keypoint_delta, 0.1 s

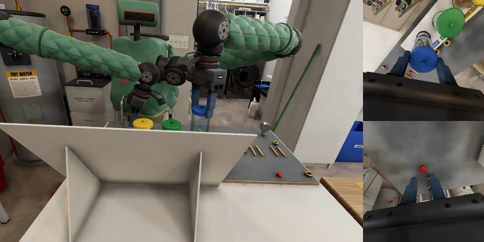R -179 351 706, -31 95 -1, 2 0 -100, 28. L 71 203 515, 0 100 1, -53 -1 85, 56. Base. Camera 1314, 3 43 90, 100 -6 0

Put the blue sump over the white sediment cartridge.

R500500500500500500500500500 L500525500505499492495499508 B500500500
